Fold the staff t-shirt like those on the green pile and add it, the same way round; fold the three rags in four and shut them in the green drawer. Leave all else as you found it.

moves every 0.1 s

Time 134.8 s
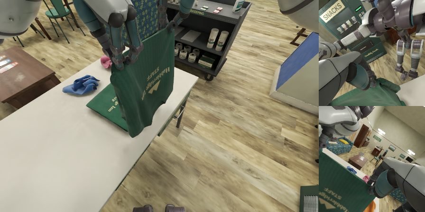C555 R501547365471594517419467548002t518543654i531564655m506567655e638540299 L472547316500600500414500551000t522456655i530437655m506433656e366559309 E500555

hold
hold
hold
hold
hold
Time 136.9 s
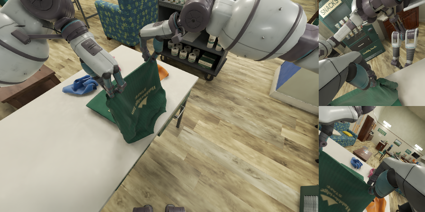C555 R482584374481597512416478549002t518543654i531564655m506566655e621553313 L454584324502600498413503550000t522454655i532438655m506435655e350576285 E500555

R480516512499500497500 L480517512500500500500t502475491
R479518512498500497500 L479518512499500499500
R478516514499500498500 L479516513
R478514514499500498500 L479515513
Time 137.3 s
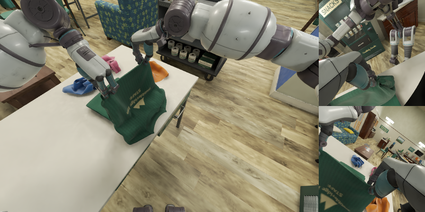C555 R474592379485598510415482549002t518543654i531564655m506566655e611556320 L445592330504600497413505550000t522454655i532438655m506435655e346578279 E500555

R480512512499500498500 L480513511500500500500
R483510510499500498500 L482510510
R488507508 L487507508500500500500
R491504505500501499500 L492504505
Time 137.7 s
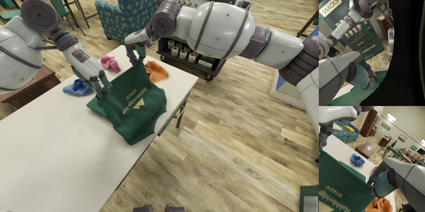C555 R466596383488599508414486549002t518543654i531564655m506566655e602557324 L437596334504600497414505550000t522454655i532438655m506435655e345578276 E500555

R496502503e495497503 L496502503
hold
hold
hold
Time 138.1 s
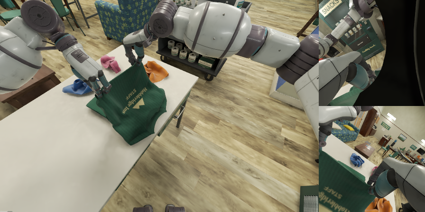C555 R465597384488599508414486550002t518543654i531564655m506566655e601556325 L436597335504600497414505550000t522454655i532438655m506435655e344578275 E500555

R500500500
hold
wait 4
R496503502 L496502502500500499500
R491506505499500499500 L491505505
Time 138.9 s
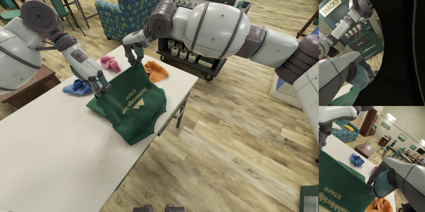C555 R464598385488599508414486550002t518543654i531564655m506566655e600557326 L435598335505600497414505550000t522454655i532438655m506435655e344578275 E500555

R486509508498499498500 L486509508499499499500
R483511510499499497500 L483511509499499499500
R482513510499500497500 L482513510499500498500
R483512510499500498500 L483513510499500498500
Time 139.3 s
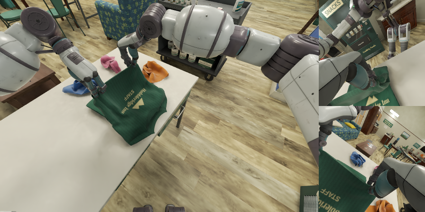C555 R457603389492600505414491549002t518543654i531564655m506566655e592558329 L429603339507600495414508550000t522454655i532438655m506435655e343579273 E500555

R484512510499500498500 L484512510499500499500e497499496
R484513510499500498500 L484513509499500499500
R483513510499500498500e477500507 L483513509499500499500
R483514510499500497500 L483514509499500499500
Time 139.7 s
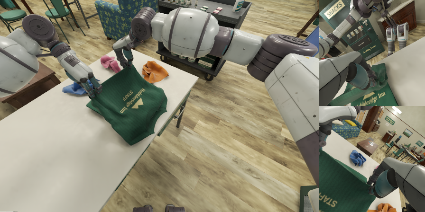C555 R450608393495600503413495549002t518543654i531564655m506566655e582559332 L421608343509599494414511550000t522454655i532438655m506435655e342579271 E500555

R483514509499500497500 L484514510500500499500
R483515509498500498500 L484515509499500499500
R484514510499500498500 L484514509499500499500
R485514510499500498500 L485514509499500499500
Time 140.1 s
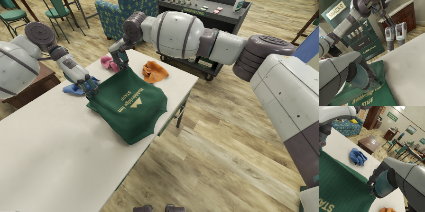C555 R443615397499600500413499549002t518543654i531564655m506566655e571561335 L415614347511599492414514549000t522454655i532438655m506435655e343581270 E500555

R484515509499501497500 L485515509500500499500
R484515509498500497500 L484515509500500499500
R484515509498500497500 L484515509499499499500
R485516509499500497500 L485515509499499499500
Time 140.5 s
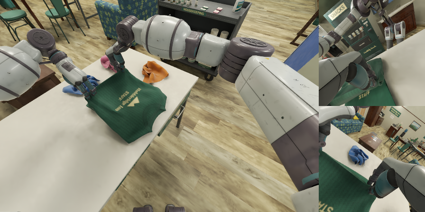C555 R437621401504600497413505549002t518543654i531564655m506566655e560563336 L408621351514599491414516549000t522454655i532438655m506435655e344583271 E500555

R485516509499500497500e474501502 L485516509499500499500
R486516509499500497500e473499502 L485516508499500499500
R486516509499500497500e472502500 L486517508499500499500
R486516508498500497500 L486517508500500499500
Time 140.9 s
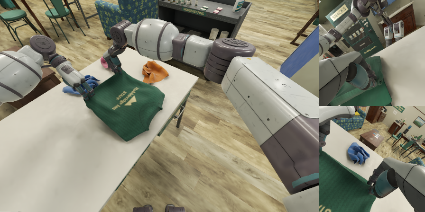C555 R431628404508600494413510549002t518543654i531564655m506566655e548564336 L402628355516598489415519549000t522454654i532438655m506435655e345585272 E500555

R487516507499500497500 L488516507500500499500
R489513507499500498500 L489513506
R491510505499500498500 L492510504500500500500
R495507503 L495507503
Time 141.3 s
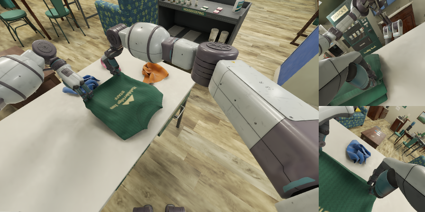C555 R426634406511599492414514549002t518543654i531564655m506566655e537566335 L398634357517598489415521549000t522454654i532438655m506435655e347587273 E500555

R497503501 L497503502499500500500
hold
hold
hold
hold
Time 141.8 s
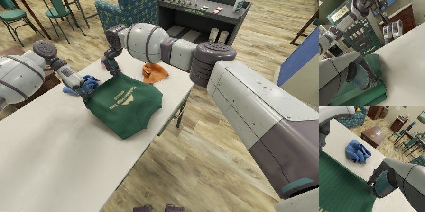C555 R426634407511599492414514549002t518543654i531564655m506566655e536566335 L397634357517598488415521548000t522454654i532438655m506435655e347587274 E500555

L500500500
hold
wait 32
R500502500 L499502500
R499504501500500499500 L499504500500500499500
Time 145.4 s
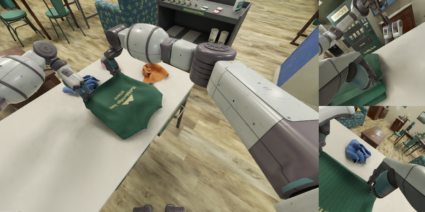C555 R426635407512599492414514549002t518543654i531564655m506566655e536566335 L397634357517598488415521548000t522454654i532438655m506435655e347587274 E500555

R498506502 L498506501
R497507502499501499500 L497507502500500499500
R498508502499501499500 L497508502
R498507502 L498508501499500499500
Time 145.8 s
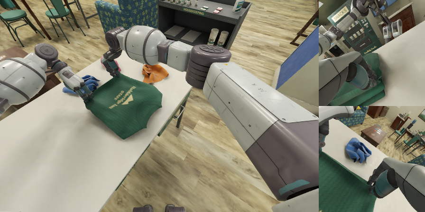C555 R425638407513599491414516549001t518543654i531564655m506566655e533567334 L397637358519597488415522548000t522454654i532438655m506435655e348588274 E500555

R499507502500500499500 L498507501
R498506501 L498507501
R498505501500500499500 L498505501e499498501
L499503501
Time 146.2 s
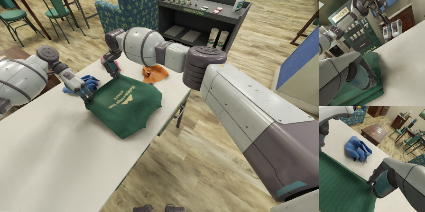C555 R424640408514599491415517549002t518543654i531564655m506566655e530568334 L396640358519597487416523548000t522454654i532438655m506435655e349589275 E500555

R500502500 L499501501500500499500
hold
Ri498487495
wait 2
Ri498486494
L500501500
Li497514494
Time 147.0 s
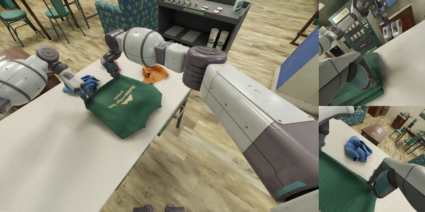C555 R424640408514599491415517549001t518543654i531563655m506566655e530568334 L396640358520597487416524548000t522454654i532438655m506435655e349589275 E500555

Rt505517495i499493497m500497498 Lt501483494i497508497m500502498
Rt504504498i499506500m499506499 Lt500498497i498493500m500492499
Rt504494499i499515500m500512499 Lt501510499i499489499m500488499
Rt503491500i499516501m500513500 Lt501513499i500483500m500487499
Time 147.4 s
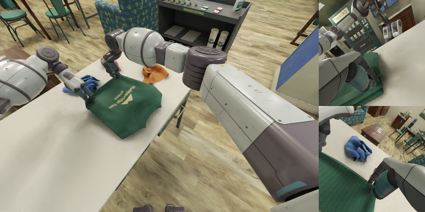C555 R424640408514599491415517549012t521541653i530573655m506574654e530568334 L396640358520597487416524548009t521457653i529430654m506426654e349589275 E500555

Rt502490500i500515499m500512500 Lt501514500i500482500m500489500
Ri500506499m500505500 Lt500506500i500490500m500494501
Rt500498500i500501499m500501500 Li500498500m500498501
Lt500499501
Rt500501500 Lt500499500
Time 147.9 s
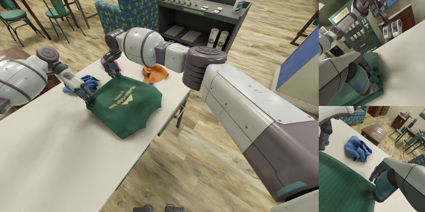C555 R424640408514599491415517549027t521534653i530582654m506582654e530568334 L396640358520597487416524548027t522466653i530418655m506419654e349589275 E500555

hold
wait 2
R498493501500500501500 L498493501500499501500
R497485502501500502500 L497486502501498503500
R497477502502500503500e508489504 L496477502501496504500
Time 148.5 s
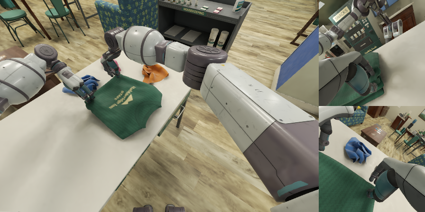C555 R424637408513599492414515549026t522535653i530582654m506581654e531567334 L395637359519597488415522547026t522465653i530419655m506419654e348587274 E500555

R498473502502500504500e512487504 L496472501501495504500
R499472501503502505500 L496472501502492504500
R500476500502504504500 L498476499501488504500
R504479499501505502500 L499480497500485504500
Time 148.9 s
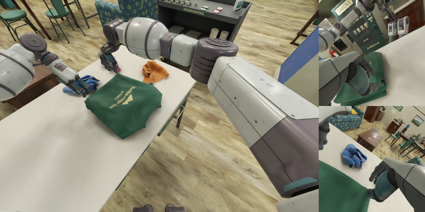C555 R423626409507600495415509552026t522535653i530582654m506581654e536562336 L393626359513599491408515537026t522465653i530419655m506419654e343582271 E500555

R505480498501506501500 L499481496501484503500
R509482497501507501500 L498482495501484503500
R511483496501507502500 L498482494501484503500
R514483496501507502500e524490502 L498483494501484503500
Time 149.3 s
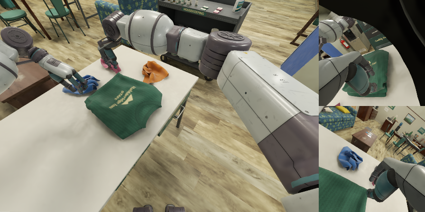C555 R426618408504600496421506561026t522535653i530582654m506581654e544559337 L393618357509599495401510514026t522465653i530419655m506419654e337576262 E500555

R516485495501506501500e524489502 L498485493501484503500
R519487494501506501500e526490501 L498487491501484503500e484478474
R521489492501506501500 L498489490501484502500e485476473
R524489492501506501500 L499489489501484502500
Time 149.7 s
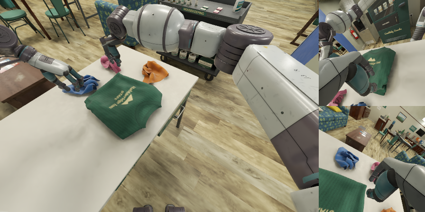C555 R434612405502600498427503568026t522535653i530582654m506581654e556554337 L392612354505600498401505490026t522465653i530419655m506419654e331567251 E500555

R526492491501506501500 L500492487501484503500
R525496491500506501500 L500495488501486503500
R522497492500505501500 L500497490501488502500
R517499494500504500500 L499499493500491501500
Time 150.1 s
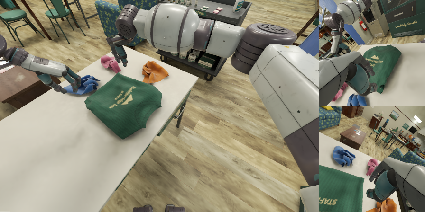C555 R444609402500600499433501574026t522535653i530582654m506581654e568554336 L391610350501600500405500469026t522465653i530419655m506419654e326558241 E500555

R512500496500502500500 L499500495500494501500
R505500498
L500500499
hold
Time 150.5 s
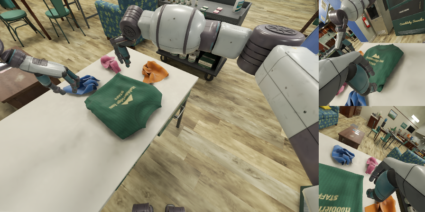C555 R448609401500600500434500575026t522535653i530582654m506581654e572554335 L391610348499600500407499464026t522465653i530419655m506419654e325555239 E500555

hold
hold
B501498504
B503494510
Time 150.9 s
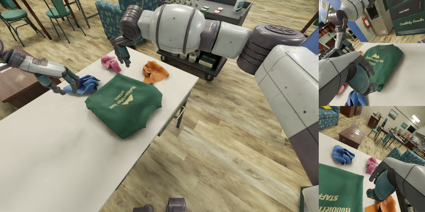C555 R448609401500600499434501575026t522535653i530582654m506581654e572554335 L391610348500600500407500464026t522465653i530419655m506419654e325555239 E500555

B505490518
B507486525
B509482532
B511479539
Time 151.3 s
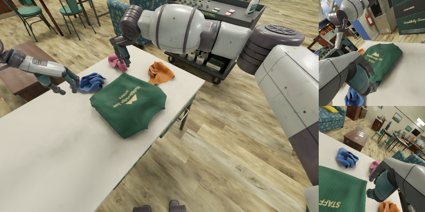C555 R448609401500600499434501575026t522535653i530582654m506581654e572554336 L391610348500600500407500464026t522465653i530419655m506419654e326555239 E500555

B512476545
B514473550
B516470555
B517467559
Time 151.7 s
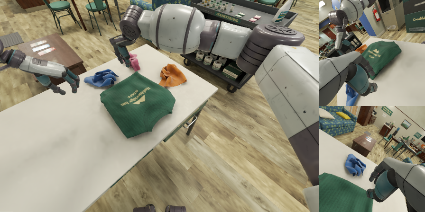C555 R448609401500600499434501575026t522535653i530582654m506581654e573554333 L391609348500600500407500464026t522465653i530419655m506419654e325555242 E500555

B518465563
B519464565
B520464568
B521463569
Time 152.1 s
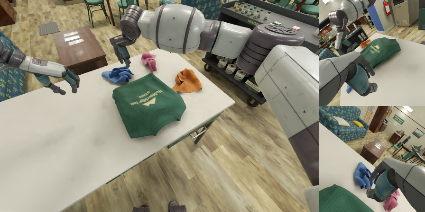C555 R448609401500600499434501575026t522535653i530582654m506581654e573554333 L391609348500600500407500464026t522465653i530419655m506419654e324555242 E500555

B521462569
B520463569
B520464568
B519464566
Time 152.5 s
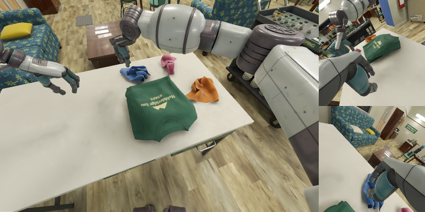C555 R448609401500600499434501575026t522535653i530582654m506581654e573554333 L391609348500600500407500464026t522465653i530419655m506419654e324555242 E500555

B518465562
B517468559
B516470555
B515473550
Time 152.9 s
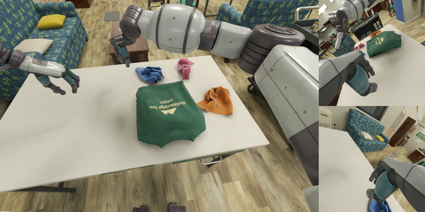C555 R447609401500600499434501575026t522535653i530582654m506581654e572554333 L391609348500600500407500464026t522465653i530419655m506419654e324555241 E500555

B513476545
B511479539
B508482532
B506486525
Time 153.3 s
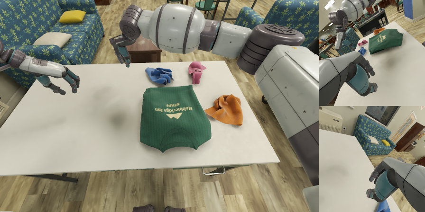C555 R447609400500600499434501575026t522535653i530582654m506581654e572554334 L391610348500600500407500464026t522465653i530419655m506419654e325555240 E500555

B505490518
B503494511
hold
hold
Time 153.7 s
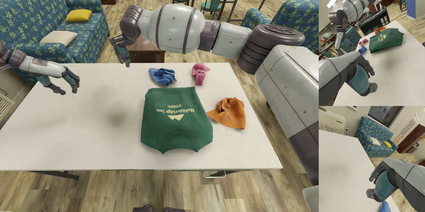C555 R448609400500600499434501575026t522535653i530582654m506581654e572554335 L391610348500600500407500464026t522465653i530419655m506419654e325555238 E500555

hold
hold
hold
hold
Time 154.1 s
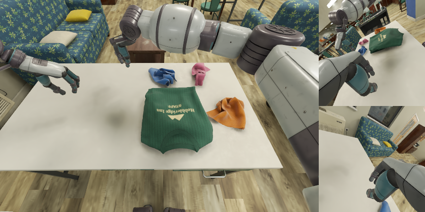C555 R448609401500600499434501575026t522535653i530582654m506581654e572554336 L391610348500600500407500464026t522465653i530419655m506419654e325555239 E500555

R509500495 L506500504t500499500i500504500m500503500
R520499490 L514500507t500496500i500505500m500505500
R532498485500501500500 L522500510
R539497481e541497489 L528499513t500496500
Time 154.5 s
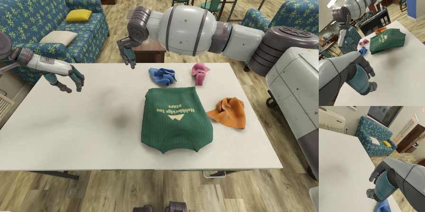C555 R457609396500600500435500576026t522535653i530582654m506581654e580555333 L398610351500600500407500464019t522462653i530423655m506423655e327560243 E500555

R542497480500501500500e544496486 L530500515t500499500i500503499
R542497480499502500500e543497484 L530500516t500495499i500505498m500502499
R541498480e542498482 L531501516t500499500i501500500m500501500
R542499480499501500500e541499481 L532502516i500498500m500499500
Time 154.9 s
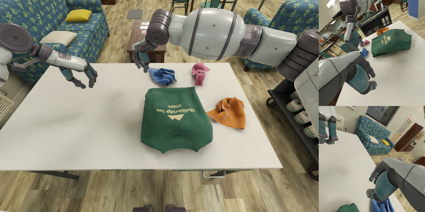C555 R475608387500600500436500577026t522535653i530582654m506581654e599554327 L411610358500600500407500464014t522459653i530426654m506425654e332569254 E500555

R542499480e541498479 L532501516i500497501m500499501
R543499480499501500500e540498477 L533501517m500499500
R543498481499502500500e539497475 L534500517
R542499481e537497474 L536502517500501500500
